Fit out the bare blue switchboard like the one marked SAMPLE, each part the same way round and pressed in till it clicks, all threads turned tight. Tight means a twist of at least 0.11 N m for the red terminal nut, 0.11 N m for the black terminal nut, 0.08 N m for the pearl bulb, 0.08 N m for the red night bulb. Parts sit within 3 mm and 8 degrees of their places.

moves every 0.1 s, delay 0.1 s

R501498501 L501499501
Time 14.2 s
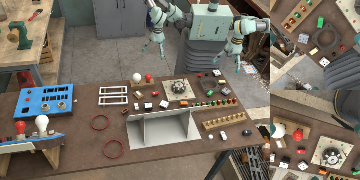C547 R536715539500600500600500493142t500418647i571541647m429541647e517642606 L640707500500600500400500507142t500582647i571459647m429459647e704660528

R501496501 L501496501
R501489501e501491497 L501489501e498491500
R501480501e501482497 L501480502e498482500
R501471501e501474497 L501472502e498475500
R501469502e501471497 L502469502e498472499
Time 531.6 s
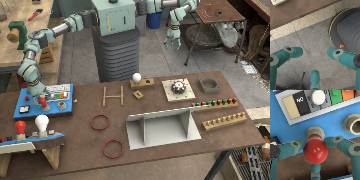C547 R363745457500600500577500436041t500472647i527511646m476516646e356686527 L567725566500600502405501470050t500533647i529484647m472484646e603670625

Rt500496500i503503500m496502500
R501498502t500494499i503504500m496501500
Ri501504500
hold
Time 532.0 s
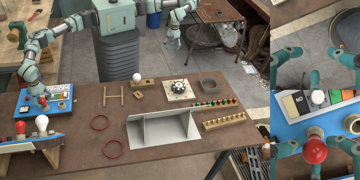C547 R364745457500600500577500436050t500467647i530515646m472518646e356686527 L567725566500600502405501470050t500533647i529484647m472484646e603670625

Rm499500500
R500497501
R500492501
R500485501t500501501
R500476502
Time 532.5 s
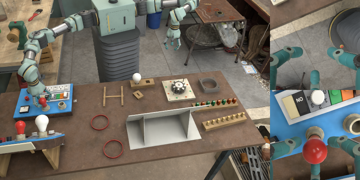C547 R364745457500600500577500436053t500465646i530517646m471518646e356685527 L567725566500600502405501470050t500533647i529484647m472484646e603670625

R501470502
R501470502
R501473502
R501481502
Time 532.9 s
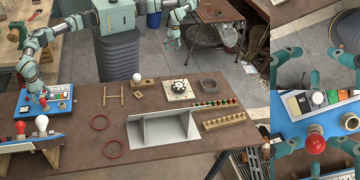C547 R364737457500600500577500436052t500466647i530517646m471518646e356682527 L567725566500600502405501470050t500533647i529484647m472484646e603670625

hold
hold
hold
R500498501
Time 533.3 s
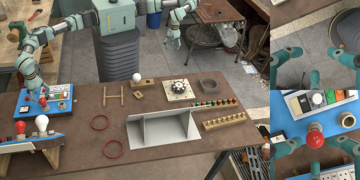C547 R364733457500600500577500436052t500466647i530517646m471518646e356680527 L567725566500600502405501470050t500533647i529484647m472484646e603670625

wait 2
R516498508500494500500t500496500i504503501m496501501
R532499516500487500500t500490500i509505501m491504501
R553498525500480500500m492504500
R567498531500474500500e496497504
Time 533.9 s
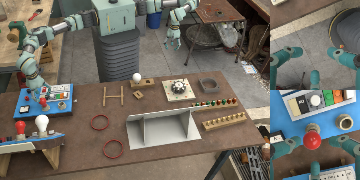C547 R369734459500600500582500442064t500460647i535520647m466520647e355681529 L567725566500600502405501470050t500533647i529484647m472484646e603670625

R576498535500471500500
R580499537500469500500
R581499538500468500500
R581499539500468499500
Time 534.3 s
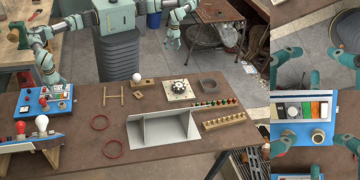C547 R392733469499600499595500469071t500456647i538521647m462522646e355680528 L567725566500600502405501470050t500533647i529484647m472484646e603670625

R580499539501468499500
R581499539501469499500
R581499538501469500500
R581500538500469500500
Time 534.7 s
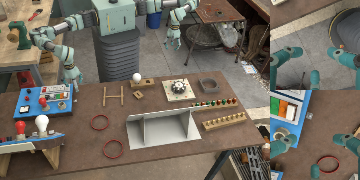C547 R417733480500600500600500503071t500456647i538521647m462522646e363679522 L567725566500600502405501470050t500533647i529484647m472484646e603670625

R581500537500468500500e550493472
R580499538500468499500e554493473
R580499538501468499500e560492474
R580499538501468499500
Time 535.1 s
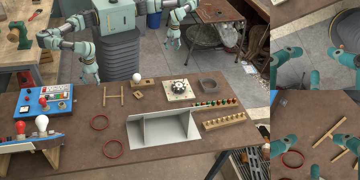C547 R442734491499600499593501536071t500456647i538521647m462522646e378676514 L567725566500600502405501470050t500533647i529484647m472484646e603670625

R580499538501468500500
R580499538500468500500
R580499538500469499500
R580500537500469499500
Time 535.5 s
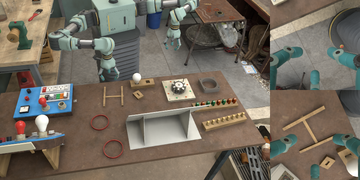C547 R467734502499600500576501565071t500456647i538521647m462522646e400674508 L567725566500600502405501470050t500533647i529484647m472484646e603670625

R580500537500469499500
R578501536500470499500
R570507534500477499500
R560514529500484499500
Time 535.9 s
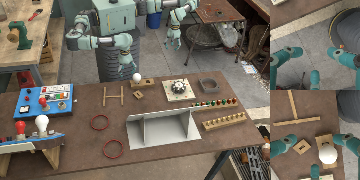C547 R492734512500600500551500586071t500456647i538521647m462522646e425674507 L567725566500600502405501470050t500533647i529484647m472484646e603670625

R540521520
R522525511
R508519505
hold
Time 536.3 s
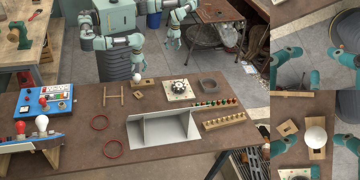C547 R505741518500600500542500591071t500456647i538521647m462522646e436678508 L567725566500600501405501470050t500533647i529484647m472484646e603670625

R500504501
R499501501
hold
hold
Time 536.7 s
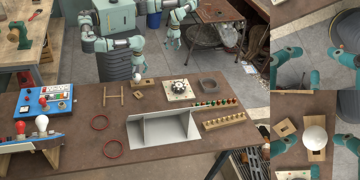C547 R506743519500600500542500591071t500456647i538521647m462522646e436679508 L567725566500600501405501470050t500533647i529484647m472484646e603670625

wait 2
R498499500
R497499500
hold
R497499500
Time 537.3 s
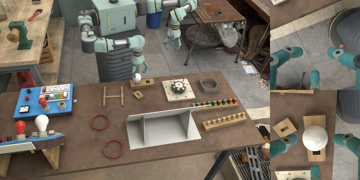C547 R505743518500600500542500591071t500456647i538521647m462522646e436679508 L567725566500600501405501470050t500533647i529484647m472484646e603670625

hold
hold
hold
R498502501
R498505501
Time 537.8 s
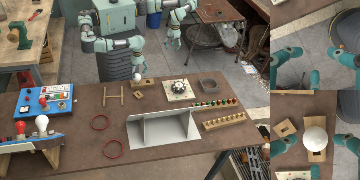C547 R505743518500600500542500591071t500456647i538521647m462522646e435679508 L567725566500600501405501470050t500533647i529484647m472484646e603670625

R498511501500500501500
R498516501
R499522501
R499526501
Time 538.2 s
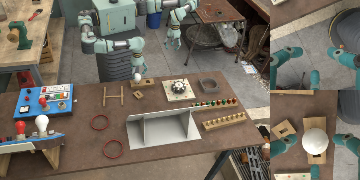C547 R505747518500600500542500591071t500456647i538521647m462522646e436682508 L567725566500600501405501470050t500533647i529484647m472484646e603670625

R499523501
R499517501
hold
R498504501
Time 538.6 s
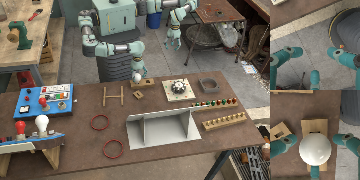C547 R505754518499600500542500591071t500456647i538521647m462522646e436686508 L567725566500600502405501470050t500533647i529484647m472484646e603670625

hold
hold
hold
Rt500505499i496498499m503498500
Ri495498499m504498500
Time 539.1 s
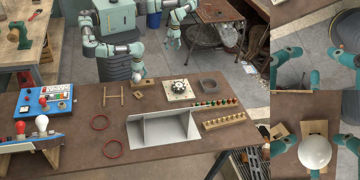C547 R505755518499600500542500591070t500457647i538521647m463521646e436687508 L567725566500600501405501470050t500533647i529484647m472484646e603670625

Rt500505500i495498500m504498500
Rt500504500i496498500m504498500
Rt500504500i496498500m504498500
Rt500505500i496498500m504498500
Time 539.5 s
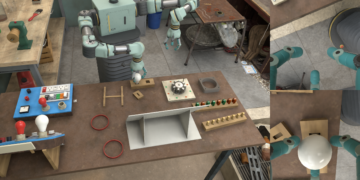C547 R505755518499600500542500591059t500463646i532519647m467519646e436687508 L567725566500600501405501470050t500533647i529484647m472484646e603670625

Rt500505500i496498500m504498500
Rt500500501i499499500m501499500
Rt500503499i494496498m506496498
Rt500508497i489493496m511493496
R499498501500498499500t500512496i486492495m515492495
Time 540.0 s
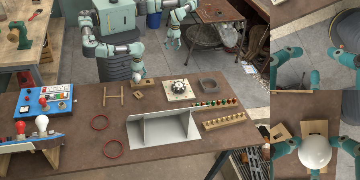C547 R505755518499600500542500591055t500465647i531517646m469518646e436687508 L567725566500600501405501470050t500533647i529484647m472484646e603670625

R499491501500491499500t500511497m514493496
R499482500500481499500m513493496
R498466500500470500500i486493496
R495455498500461500500
